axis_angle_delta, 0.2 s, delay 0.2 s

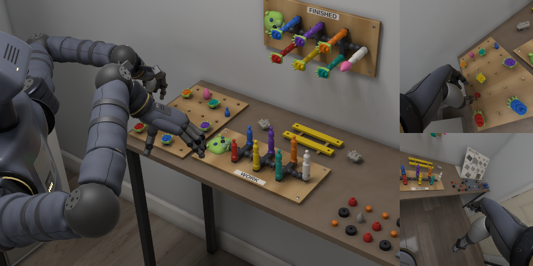R 432 -88 325, 0 0 -100, 100 0 0, 96, tips 15 -12 123, 21 106 124, 4 106 125, -13 107 122, -28 104 102. L 374 465 106, 0 0 -100, -60 -80 0, 16, tips 15 -25 125, 15 -69 125, 6 -43 74, -10 -40 66, -21 -39 60. Base. Camera 485 -1261 1205, 1 81 -58, 100 -5 -7

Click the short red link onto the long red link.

right position: 0.1 0.0 0.0
left position: -0.9 0.6 -2.8; rotation: 0.40 0.89 0.21 0.2; gripper: 1.6; thumb: 0.0 0.0 0.0; index: 0.0 0.0 0.0; middle: 0.0 0.0 0.0; ring: 0.0 0.0 0.0; little: 0.0 0.0 0.0
base: 0.0 0.0 0.0
